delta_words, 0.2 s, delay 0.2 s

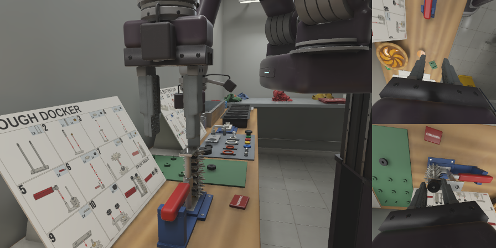R 16 159 608, -1 100 0, 1 0 -100, 37. L -19 63 305, 0 100 0, 96 0 -27, 42. Base. Camera 326, 0 19 98, 100 2 0

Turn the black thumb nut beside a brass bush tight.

R near 1 ccw 51 L right 0 B500500500
